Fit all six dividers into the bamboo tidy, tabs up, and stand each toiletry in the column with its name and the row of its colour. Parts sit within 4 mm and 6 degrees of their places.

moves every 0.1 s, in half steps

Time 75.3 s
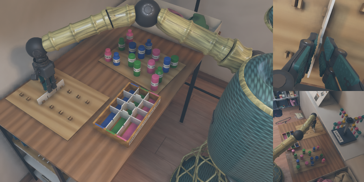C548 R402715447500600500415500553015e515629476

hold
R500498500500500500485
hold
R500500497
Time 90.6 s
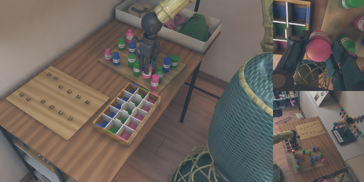C548 R519689457500600501564499577043e611555476

R474500393499492501500e460500452
R473500395499492501500e462502450
R472500393499490501500e459504447
R472500393497490500500e460506446
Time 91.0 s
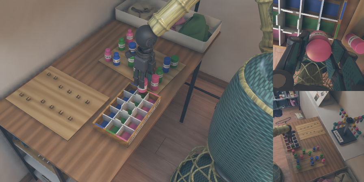C548 R513689434500600501559499581043e602556464

R474500393497492500500e460508446
R473500395499492501500e462510447
R475502396500492500500e460514452
R476506403500492500500e453524477
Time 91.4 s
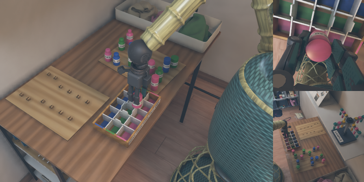C548 R507689411500600501553499585043e593558452

R481522427499494501500e454528490
R487536455497496500500
R494534478
R497524492
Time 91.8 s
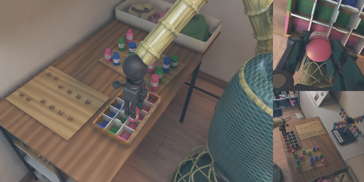C548 R504695399501600500551499586043e585563448

R501512501
hold
hold
hold
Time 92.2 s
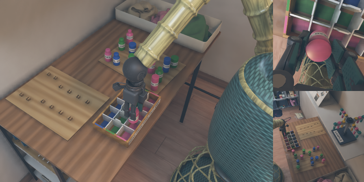C548 R504697399500600500551500586043e584563448

R497512500e488510513
R497528500e475520523
R499548501e465528522
R500558500501502501500e457538528
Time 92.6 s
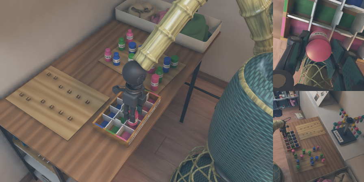C548 R504703400500600500551500586043e579567452

R500554500e459540535
R500542500e467534532
R500528500
R500516500
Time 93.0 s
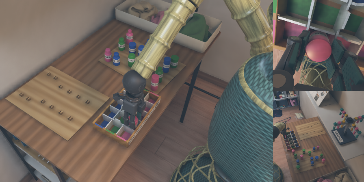C548 R504712400500600500551500586043e572574457

R501508499
hold
hold
hold
hold
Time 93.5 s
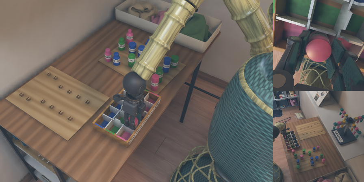C548 R504714399500600500551500586043e571574457

hold
R501498501
hold
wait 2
R500500500500500500506
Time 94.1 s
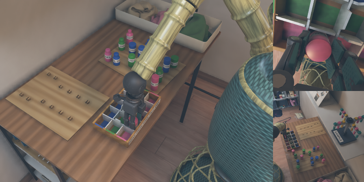C548 R504713400500600500551500586043e572574457

hold
hold
hold
R500492500
R500480500
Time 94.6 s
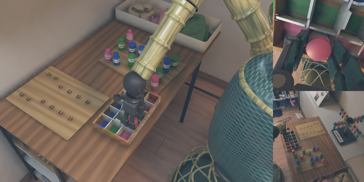C548 R504713400500600500551500586049e572574457

R500460508
R501438523e534482537
R500442550500500500511e538484556
R497468582
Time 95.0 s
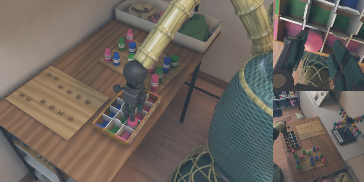C548 R504702405500600500551500586050e579570464

R496490601
R494498608
R497500608e528510576
R497500608
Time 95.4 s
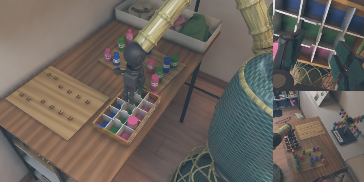C548 R503701428500600500551500586060e585571480

R496500609
R496498606
R497500605e530516564
R497500608
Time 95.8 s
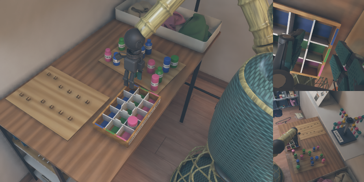C548 R503701451500600500551500586060e592574494

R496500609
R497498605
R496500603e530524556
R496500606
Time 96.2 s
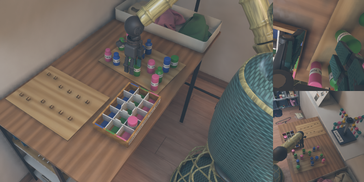C548 R502701474500600500551500586060e599579507

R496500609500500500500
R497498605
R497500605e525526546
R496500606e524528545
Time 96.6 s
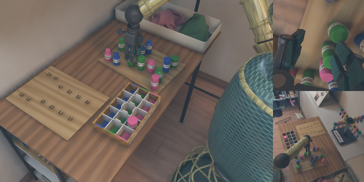C548 R502701498500600499551501586060e606584518

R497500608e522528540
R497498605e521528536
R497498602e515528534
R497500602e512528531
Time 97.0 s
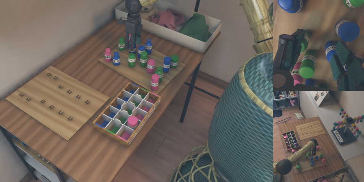C548 R502701521500600499551501586060e610591527

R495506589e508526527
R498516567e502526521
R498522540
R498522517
